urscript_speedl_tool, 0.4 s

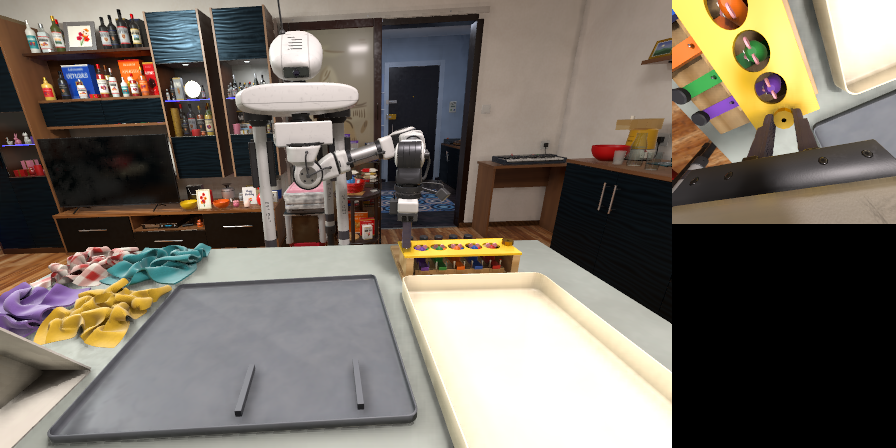R 175 312 746, 0 100 0, -22 0 -98, 26. Base. Camera 411, -1 33 95, 100 4 0

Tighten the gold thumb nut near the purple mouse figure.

speedl(in_tool([0.000, 0.000, 0.000, 0.00, 0.00, 2.17]), a=5)
rq_move(255)
set_base([0.000, 0.000, 0.000])
